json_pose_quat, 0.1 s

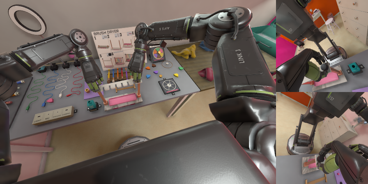R 442 -125 224, 0 -1 -100, -83 56 0, 25, tips 15 26 124, 23 66 124, 6 68 125, -10 43 56, -22 42 51. L 440 117 227, -1 -1 -100, 99 13 -1, 27, tips 16 -26 124, 25 -68 125, 6 -68 125, -10 -43 56, -22 -42 51. Base. Head -16 56. Camera 93 -20 625, 53 -15 -83, -27 -96 0
{"right": {"position": [0.442, -0.125, 0.224], "rotation": [0.002, 0.467, -0.884, 0.002], "gripper": 0.025, "thumb": [0.015, 0.026, 0.124], "index": [0.023, 0.066, 0.124], "middle": [0.006, 0.068, 0.125], "ring": [-0.010, 0.043, 0.056], "little": [-0.022, 0.042, 0.051]}, "left": {"position": [0.440, 0.117, 0.227], "rotation": [0.002, 0.658, 0.753, -0.006], "gripper": 0.027, "thumb": [0.016, -0.026, 0.124], "index": [0.025, -0.068, 0.125], "middle": [0.006, -0.068, 0.125], "ring": [-0.010, -0.043, 0.056], "little": [-0.022, -0.042, 0.051]}, "base": [0.000, 0.000, 0.000], "head": [-0.272, 0.984]}

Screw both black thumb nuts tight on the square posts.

{"right": {"rotation": [0.002, 0.629, -0.777, 0.002], "gripper": 0.033, "thumb": [0.015, 0.022, 0.124], "index": [0.024, 0.071, 0.125], "middle": [0.006, 0.071, 0.125], "ring": [-0.010, 0.041, 0.061], "little": [-0.022, 0.040, 0.056]}, "left": {"position": [0.441, 0.118, 0.228], "rotation": [0.002, 0.497, 0.867, -0.006], "gripper": 0.035, "thumb": [0.015, -0.022, 0.124], "index": [0.024, -0.072, 0.125], "middle": [0.006, -0.071, 0.125], "ring": [-0.010, -0.041, 0.061], "little": [-0.021, -0.040, 0.055]}}
